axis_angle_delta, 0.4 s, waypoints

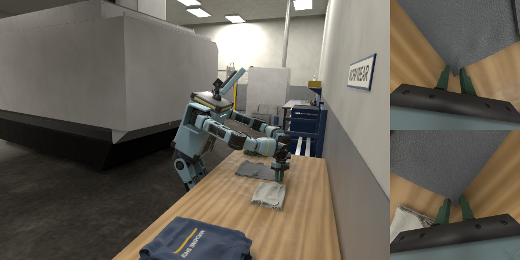R 602 -182 815, 0 0 -100, 70 72 0, 25. L 597 89 815, 0 0 -100, -70 71 0, 24. Base. Camera 701 -1794 1449, -39 90 -20, 91 40 2

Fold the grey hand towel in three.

right position: 0.0 -0.1 -0.3; rotation: -0.71 0.11 -0.70 0.4; gripper: 1.9
left position: 0.0 0.1 -0.2; rotation: 0.58 0.73 -0.36 0.2; gripper: 1.9
base: 0.0 0.0 0.0
